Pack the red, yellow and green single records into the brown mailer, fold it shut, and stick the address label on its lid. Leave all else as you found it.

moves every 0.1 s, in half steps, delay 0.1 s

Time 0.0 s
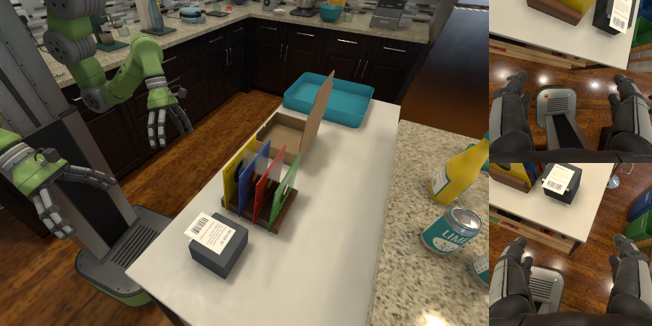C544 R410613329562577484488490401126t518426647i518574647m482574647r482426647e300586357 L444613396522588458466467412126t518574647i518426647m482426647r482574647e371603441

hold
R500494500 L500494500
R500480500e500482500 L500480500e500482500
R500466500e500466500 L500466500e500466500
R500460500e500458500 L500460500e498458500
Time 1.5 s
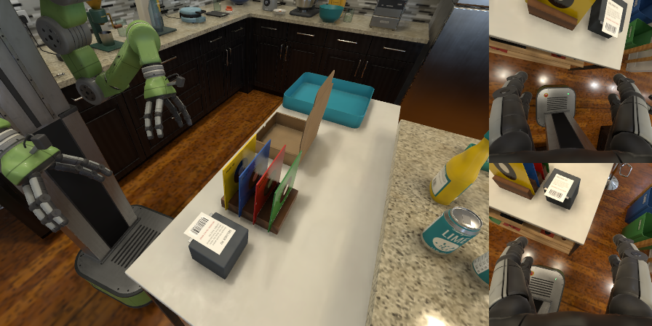C544 R411604329562577485488490401126t518426647i518574647m482574647r482426647e300578357 L444604396522588458466467412126t518574647i518426647m482426647r482574647e371594441

R553496523507488482500e518506499
R569490528509486474500e524506497 Le498498502
R580482530512484469500
R589474527512486463500
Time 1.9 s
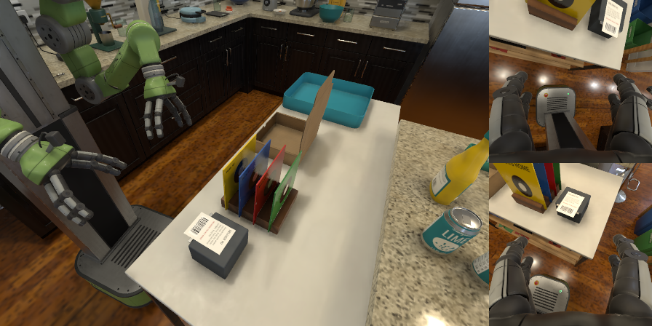C544 R422603334573568494495496400126t518426647i518574647m482574647r482426647e304579356 L444604396522588458466467412126t518574647i518426647m482426647r482574647e370594441

R595464521514488457500
R598452511515492451500
R594442497513500449500
R589436479511508447500
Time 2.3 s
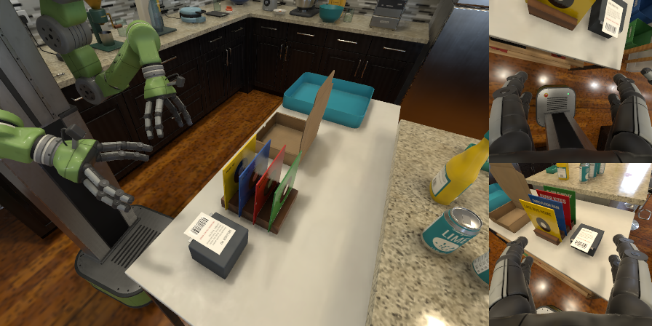C544 R442596339590544506504506400126t518426647i518574647m482574647r482426647e313586354 L444604396522588458466467412126t518574647i518426647m482426647r482574647e370594441

R580434458511516447500
R569434438511524449500
R558440419510532455500
R543452402510540460500
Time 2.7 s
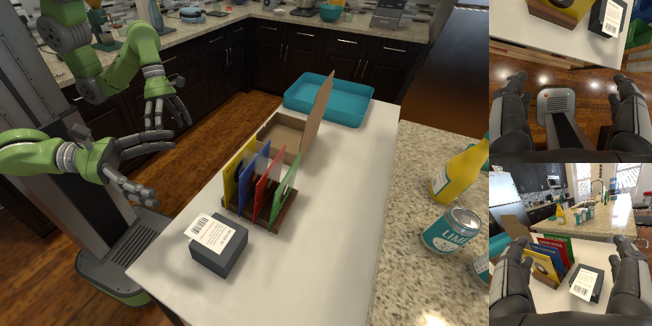C544 R460581331600508498497514401126t518426647i518574647m482574647r482426647e325593351 L444604396522588458466467412126t518574647i518426647m482426647r482574647e370594441

R528464391512546467500
R512480388512550473500e536448498
R498490382511554479500
R489496365513562481500
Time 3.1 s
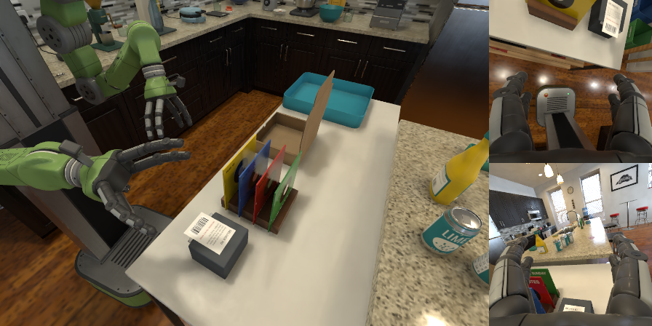C544 R466575311595489472475524406126t518426647i518574647m482574647r482426647e333593349 L444604396522588458466467412126t518574647i518426647m482426647r482574647e370594441

R480500357515568481500
R473504374515564487500
R473518412514550499500e534526492 Le504506498
R473522442512536503500
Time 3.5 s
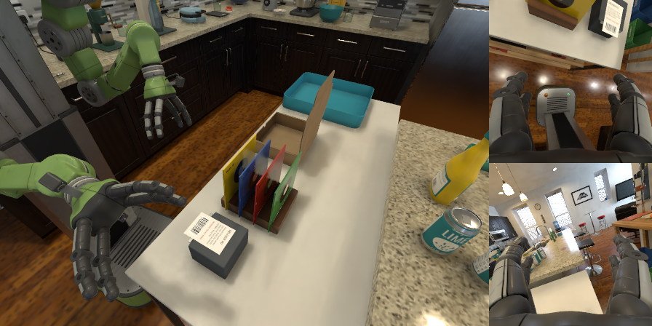C544 R463577287577487438445534424126t518426647i518574647m482574647r482426647e343605346 L444605396522588458466467412126t518574647i518426647m482426647r482574647e372597441

R474518463508528500500e512496497
R479516479504522500500
R489506489502516498500e506496498 Le484476505
Re498486500
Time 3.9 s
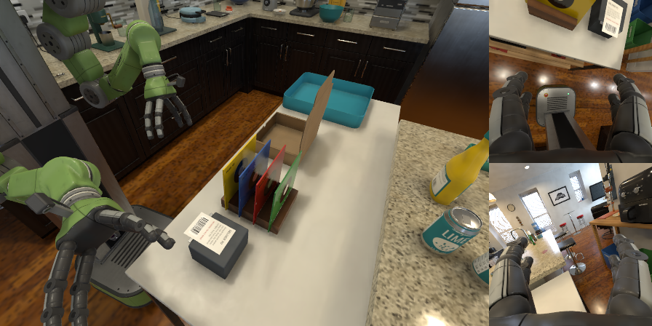C544 R458581277565494425431536438126t518426647i518574647m482574647r482426647e348610345 L444604396522588458466467412126t518574647i518426647m482426647r482574647e373598440

R500500500e494474502
Re492478502
R500502502e494478502
Re494478502
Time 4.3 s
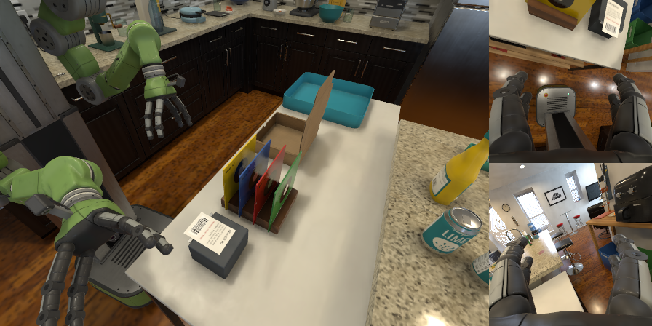C544 R458582276564496423429536439126t518426647i518574647m482574647r482426647e348611345 L444604396522588458466467412126t518574647i518426647m482426647r482574647e371594441

Re494480502
Re494478502
Re496490502
Re498496500
R498498502500500500500
R502498502500498502500
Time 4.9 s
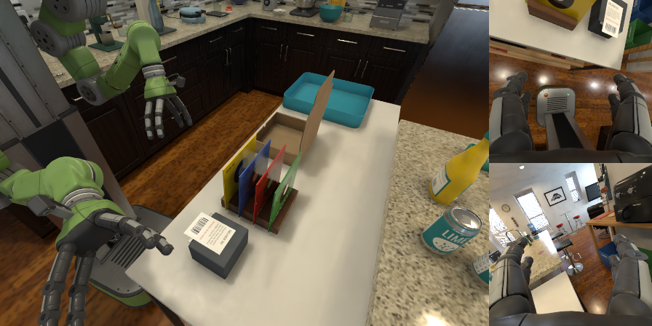C544 R458582276564495423429537440126t518426647i518574647m482574647r482426647e349612345 L444604396522588458466467412126t518574647i518426647m482426647r482574647e371595441

R508500506500494504500
R515502513500490504500
R523504521498486506500
R530506530498480506500
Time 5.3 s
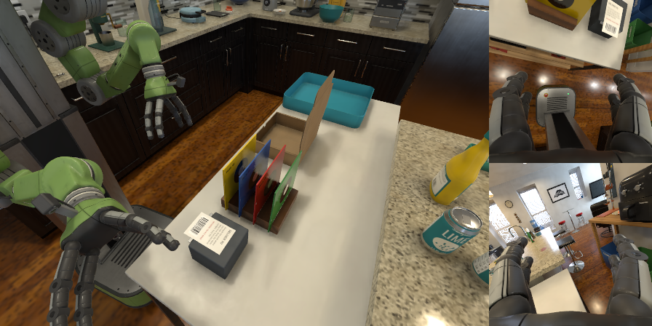C544 R461582278568497426432534436126t518426647i518574647m482574647r482426647e349612345 L444604396522588458466467412126t518574647i518426647m482426647r482574647e371595441

R536504536496474506500
R540500542494472506500
R541496550490468505500
R541488556488466501500
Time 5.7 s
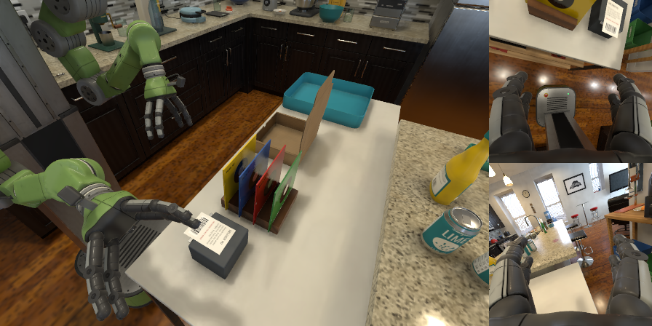C544 R469583287580498440443529423126t518426647i518574647m482574647r482426647e350612344 L444604396522588458466467412126t518574647i518426647m482426647r482574647e371595441

R539478558486466497500
R535468560484466491500
R527458560481468485500
R517450553479474481500
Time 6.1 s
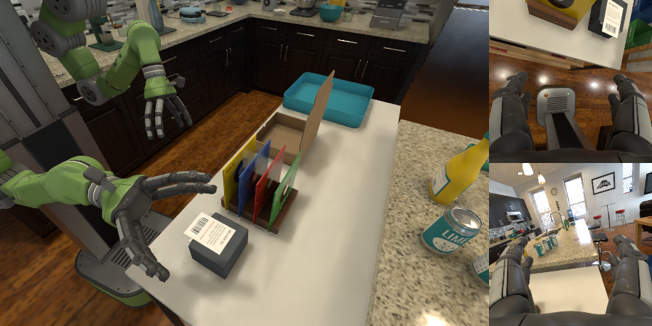C544 R478578300592489461464521409126t518426647i518574647m482574647r482426647e351612344 L444604396522588458466467412126t518574647i518426647m482426647r482574647e371595441

R508440544481480477500
R498434534482486471500
R489434519484494469500
R480436501488502469500
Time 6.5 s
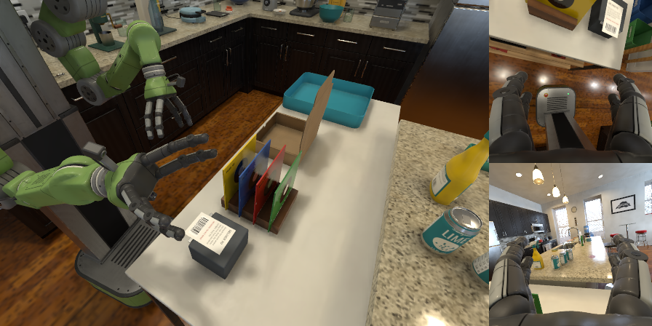C544 R479565308592468476479513403126t518426647i518574647m482574647r482426647e353612344 L444604396522588458466467412126t518574647i518426647m482426647r482574647e371595441

R475440487492510469500
R471448472494518472500
R470460460499524476500e508498498 Le500500500
R469476448505528482500
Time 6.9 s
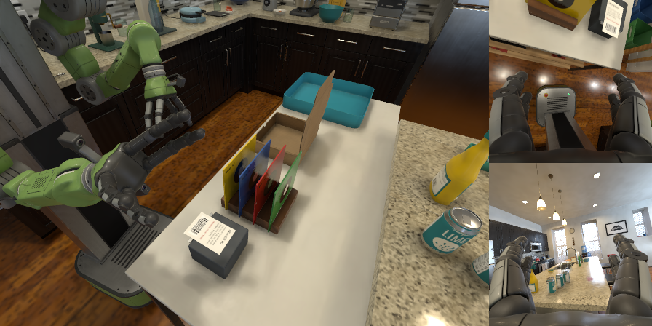C544 R474552304581449471473512404126t518426647i518574647m482574647r482426647e354611343 L444604396522588458466467412126t518574647i518426647m482426647r482574647e371594441

R469492438509532488500
R473498438512532495500
R477516443516530503500
R481526445516528507500
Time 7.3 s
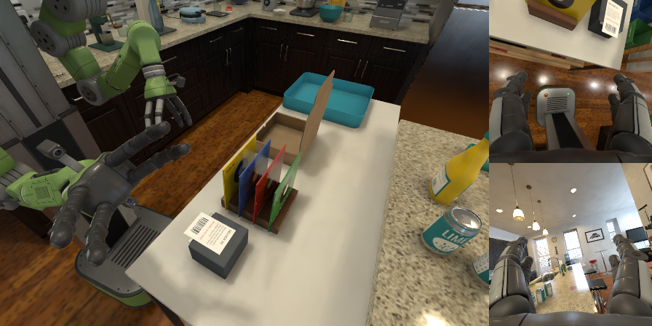C544 R468551291569447451455522414126t518426647i518574647m482574647r482426647e356611343 L444604396522588458466467412126t518574647i518426647m482426647r482574647e371595441

R487534451515524511500
R490538459517520513500
R494536466515516513500
R495536474513512515500
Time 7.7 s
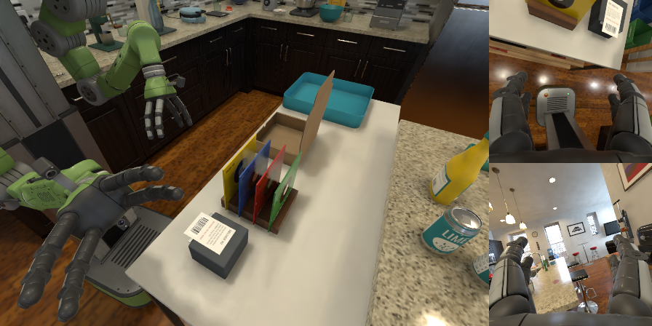C544 R465559280563459434439527425126t518426647i518574647m482574647r482426647e357611342 L444604396522588458466467412126t518574647i518426647m482426647r482574647e371595441

R497530480511510513500
R499524486509508511500
R498518492508504508500
R498510496
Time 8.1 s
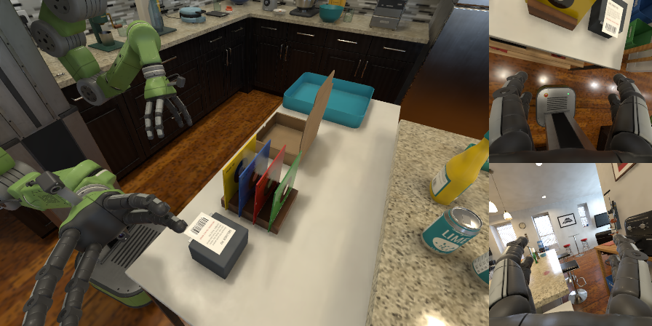C544 R465566275562470427432527431126t518426647i518574647m482574647r482426647e357611342 L444604396522588458466467412126t518574647i518426647m482426647r482574647e371595441

hold
hold
R498498502500502500500
hold
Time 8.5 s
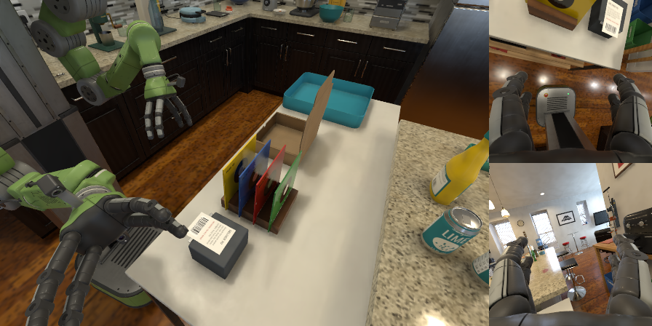C544 R465567275562471427432526432126t518426647i518574647m482574647r482426647e357611342 L444604396522588458466467412126t518574647i518426647m482426647r482574647e371595441

R498498502500500500500
R498488500e500494500 L498488502e500490500
R496472500e500478500 L498472500e500474500
R496458500e502464500 L498458500e502462500
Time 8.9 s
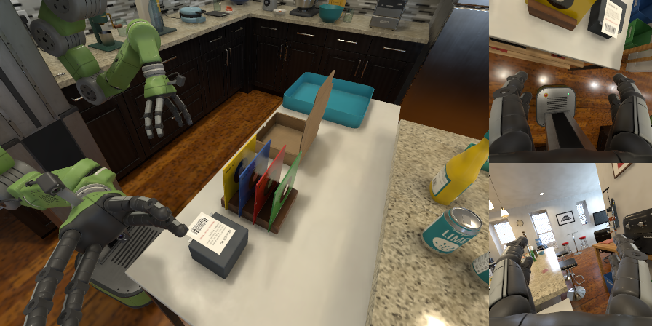C544 R466565275562471427432526432126t518426647i518574647m482574647r482426647e358610342 L444603396522588458466467412126t518574647i518426647m482426647r482574647e371594441

R498456502e500460500 L498456502e502458500
R498464502e500462500 L498466502e498464500
R498480502e498474500 L498482500e498478500
Re498490500
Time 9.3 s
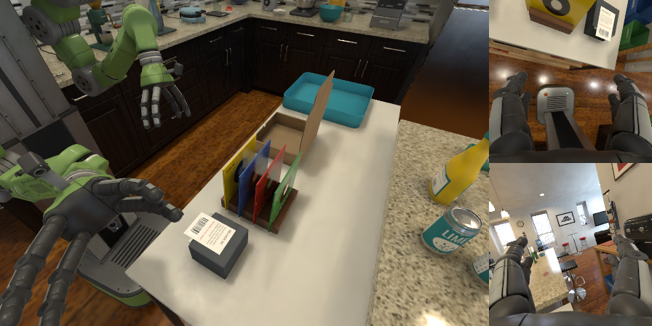C544 R465557275562471427432526432126t518426647i518574647m482574647r482426647e358603342 L444595396522588458466467412126t518574647i518426647m482426647r482574647e371586441

hold
hold
hold
R498502500504504504500t500501500i500499500m500499500r500501500 L506496500502492502500t500499500i500501500m500501500r500499500
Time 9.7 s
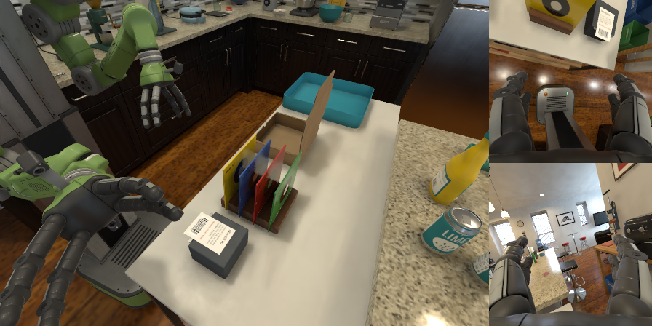C544 R465557275562471427432526432126t518426647i518574647m482574647r482426647e357601342 L444595396522588458466467412126t518574647i518426647m482426647r482574647e371585441

R498508502510508509500t500505502i500493503m500493503r500507503 L518494499504480504500t500497500i500503500m500503500r500497500
R498514502515512513500t500502500i500498500m500498500r500502500 L532492498506466506500t500496501i500506502m500506502r500494502
R500522502521516517500t500504501i500493502m500493502r500507502 L542492496508454508500t500488504i500518505m500518505r500482505
R502526502525518521500t500515503i500477504m500477504r500523504e518498499 L548492499507448510500t500496500i500503500m500503500r500497500e547482485
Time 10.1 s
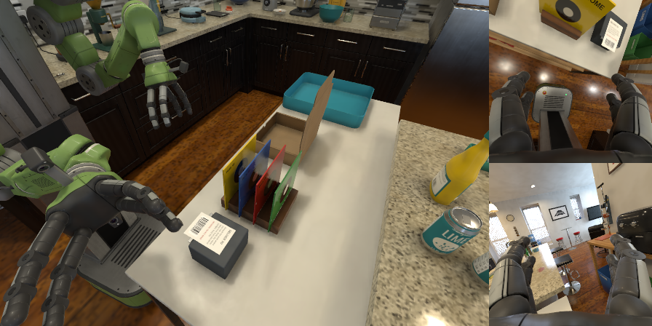C544 R465560275558482421425527439124t518429647i518570648m482570648r482430648e359601342 L449594396526590466484469406125t518570647i518430648m482430648r482570648e376585440

R502526502527518521500t500502500i500499499m500499499r500501499e542494496 L548494501505448512500t500494501i500510502m500510502r500490502e541472484
R500524502529518520500t500500498i500503497m500503497r500497497e530500498 L544496504505448512500t500505498i500493497m500493497r500507497e537466484
R500524504529520520500t500496497i500507496m500507496r500492496e526498497 L542496506503446512500t500500499i500498498m500498498r500502498e537466482
R500524502531520518500t500501499i500501498m500501498r500499498e560484495 L542496508501446512500t500499498e537466482
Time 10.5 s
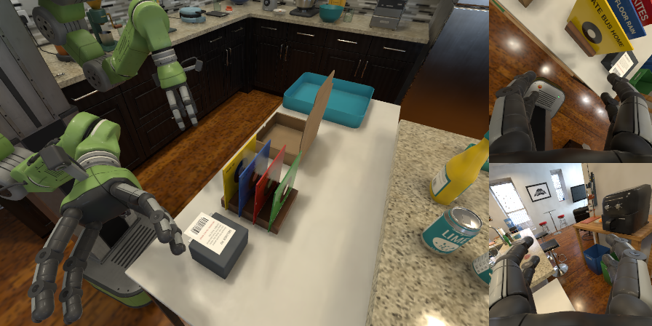C544 R465567275549506413415525454114t518434648i518564648m482564648r482436648e367600341 L460593397527594480524474407114t518566648i518436649m482436649r482564649e385580437

R502524502531520518500t500505499i500497499m500497499r500503499e566482494 L542498510501448514500t500495499i500501499m500501499r500499499e541470480
R502524502531520516500t500507500i500496500m500496500r500504500e564480494 L541500512499448514500t500494499i500503499m500503499r500497499
R502524500531520514500i500496500m500496500r500504500e560474493 L541500512497446512500t500495500
R500526500531520514500i500495500m500495500r500505500e559472491 L541500512497446512500i500504500m500504500r500497500
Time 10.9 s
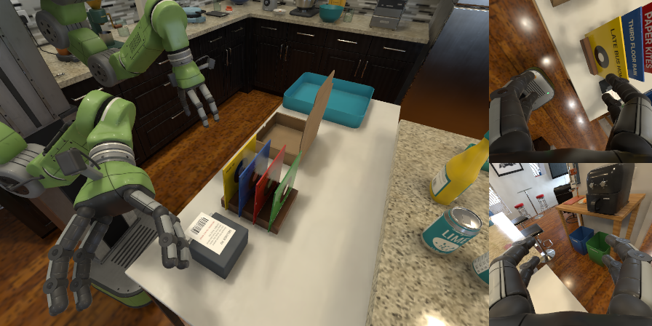C544 R466573275534531411406522472105t518440647i518561647m482561647r482439647e379596340 L469593399522597490561479424108t518561647i518437647m482437647r482563647e394573433

R498526500533520512500t500504500e557470489 L539500514495448514500i500504500m500504500r500496500
R498526500533520512500t500501500i500495500m500495500r500504500e555468485 L539500514493448514500t500499500i500505500m500505500r500495500
R500524500534518510500t500504500i500495500m500495500r500505500 L539500514493446512500t500496500i500506500m500506500r500493500
R500526498534518508500t500502500i500495500m500495500r500505500 L539500514493448510500t500492500r500496500
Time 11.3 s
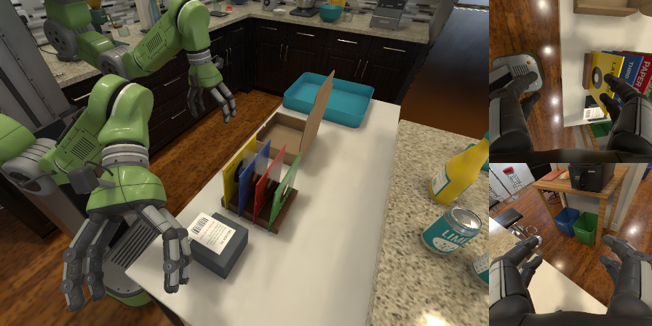C544 R466579275517553417402517491097t518443647i518556647m482556647r482443647e390590338 L478594402515599494587484454100t518558647i518442647m482442647r482558647e404570429

R500526498534520508500t500505500i500495500m500495500r500505500e527482487 L539500516491448510500t500491500i500505500m500505500r500495500e540484496
R500526498534520508500t500508500i500495500m500495500r500505500e525484487 L539500516489448509500t500493500i500505500m500505500r500495500e536482500
R500524498534520506500t500505500i500495500m500495500r500505500e523484485 L537500516488446507500t500494500r500493500e536488502
R500524498536520506500t500507500i500495500m500495500r500505500e523480483 L537500514488446505500t500495500i500505500m500505500r500495500e534494504
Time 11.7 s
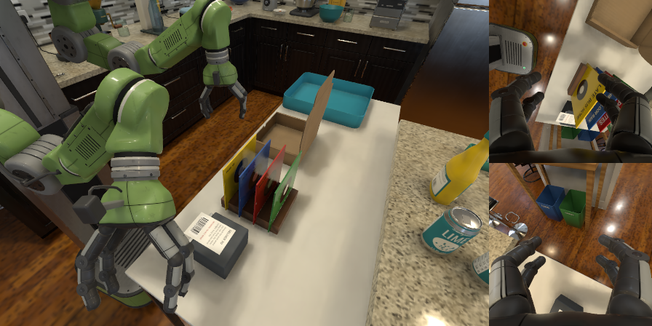C544 R466586275504572430401513508084t518450647i518550647m482550647r482449647e399584334 L487594405509599492599490492085t518549647i518448647m482448647r482552647e413567428

R500526498536520504500t500503500i500495500m500495500r500505500 L537500516488448505500t500494500i500505500m500505500r500495500e532496506
R500526498536520502500t500506500i500495500m500495500r500505500e517474479 L537502516486448503500i500505500m500505500r500495500e530498506
R498526498536518502500t500503500i500493500m500493500r500507500e513486481 L537502516486446501500t500499500i500507500m500507500r500493500e526502507
R498528496534518500500t500507500i500489500m500489500r500511500 L537502516486446501500t500496500i500511500m500511500r500490500
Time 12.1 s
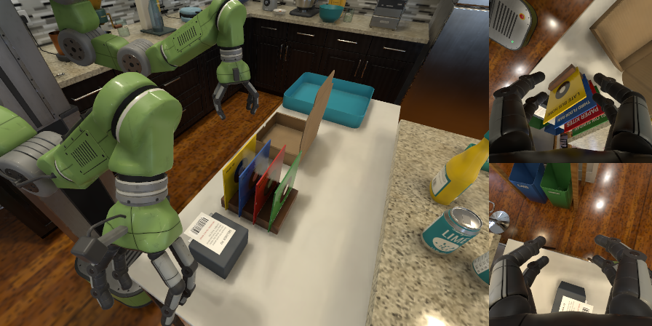C544 R466593276493587450403507524073t518456647i518544647m482544647r482455647e406577328 L495595408509599486595495531073t518543647i518454647m482454647r482546647e419565430

R498522496534518500500t500509500i500488500m500488500r500512500 L535498516486450499500t500492500i500512500m500512500r500493500
R496518500526514499500t500511500i500488500m500488500r500512500 L525500511490462499500t500489500i500512500m500512500r500491500
R496510502516510497500t500512500i500488500m500488500r500512500 L516500509494474500500t500496499i500506499m500506499r500493499
R496504502508504496500t500512500i500488500m500488500r500512500 L506498504496486498500t500485497i500522495m500522495r500475495
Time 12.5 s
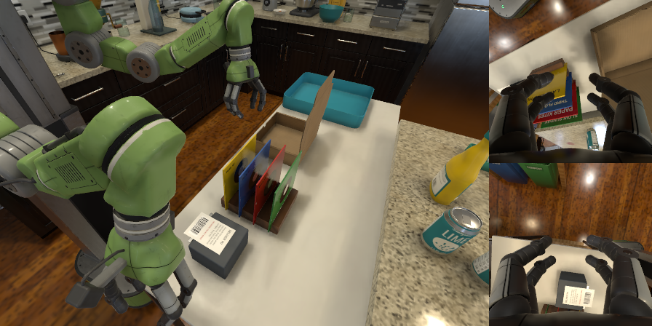C544 R466598275489595470407500536049t518466647i518531647m482531647r482468647e407569321 L503595411514597482580500560052t518534647i518467647m482467647r482536647e424568431

Rt500513500i500488500m500488500r500512500 L500498502t500497500i500503500m500503500r500497500
R496498500500500500500t500512500i500490500m500490500r500511500 Lt500493499i500509499m500509499r500492499
Rt500510497i500486496m500486496r500514496 Lt500504501i500492502m500492502r500507502
Rt500502500i500498500m500498500r500502500
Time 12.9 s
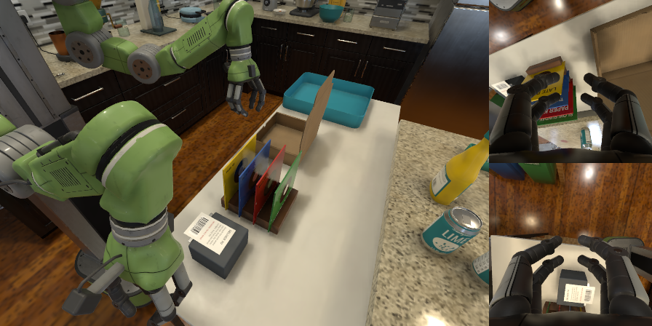C544 R466598275489596473407500537020t518482647i518518647m482518647r482482647e407568320 L503595411516597481577500563035t518527646i518476645m482476645r482525645e425569432

R498498502t500505498i500493498m500493498r500507498 Lt500503501r500505501
Rt500513495i500484493m500484493r500516493
R496496504t500501500i500499500m500499500r500501500 L496498500
Rt500496503i500506503m500506503r500494503
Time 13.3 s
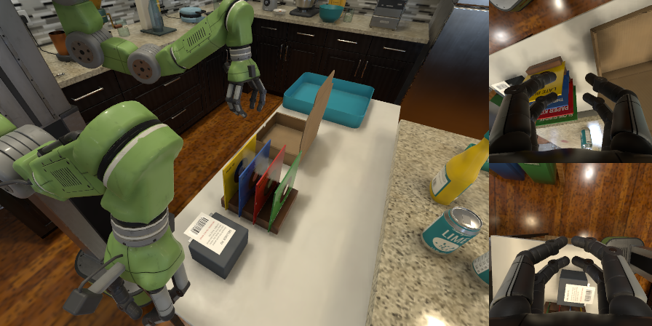C544 R466598276489596473407500537000t518492643i518506642m482506643r482494643e407568320 L503595411516597481577500563044t518530646i518470646m482470646r482529646e425569432

Rt500493503i500510504m500509504r500491504
R496498500
Rt500499500
B500502500
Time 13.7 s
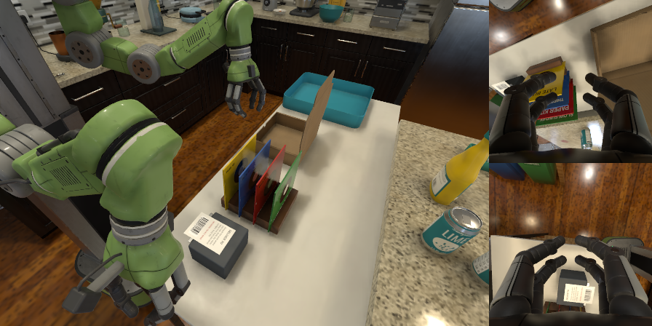C544 R466598276489596473407500537014t518485646i518515646m482515647r482485647e407568320 L503595411516597481577500563044t518530646i518470646m482470646r482530646e424569432

B501507499
B503514497
B504521496
B505529495
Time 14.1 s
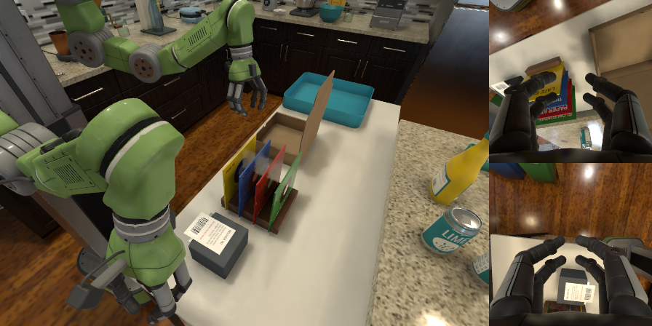C544 R466598277489596473407500537015t518485646i518515646m482515647r482485647e408568323 L505595413516597481578499563044t518530646i518470646m482470646r482530646e426569434

B507536494
B508542493
B509547492
B510552491
